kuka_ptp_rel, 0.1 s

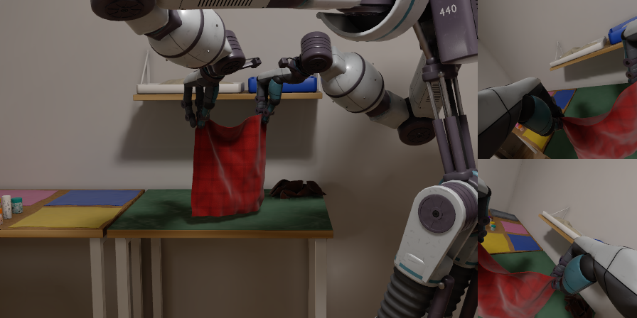R joints 47 32 -57 140 -4 -107 72, 532 -45 1047, 32 4 -95, 93 -20 31, 0, tips 20 47 154, 31 63 155, 6 60 154. L joints 105 66 -114 139 15 -58 94, 566 168 1048, 29 -15 -95, -94 13 -31, 0, tips 20 -48 154, 31 -61 155, 6 -61 155. Torso joints 541. Base. Camera -784 1398 1202, 69 -71 -14, -72 -70 -1

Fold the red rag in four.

R: PTP_REL {A1 -0.44, A2 0.79, A3 -0.57, A4 -0.60, A5 -0.23, A6 1.35, A7 0.79}
L: PTP_REL {A1 -1.03, A2 -0.20, A3 -0.32, A4 -0.76, A5 -1.34, A6 0.55, A7 0.57}
